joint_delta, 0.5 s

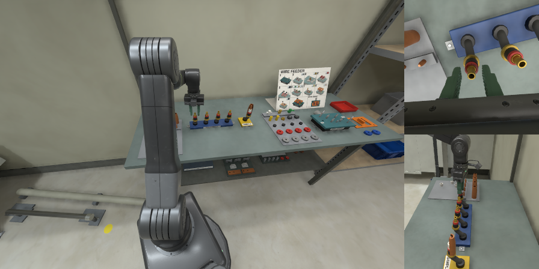R joints 30 41 68 0 71 3, 523 -339 124, 0 0 -100, -53 -84 0, 33. Torso joints 431. Base. Camera -97 -42 620, 62 -35 -70, -49 -87 0

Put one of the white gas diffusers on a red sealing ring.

R449457518501525523500 B500500500
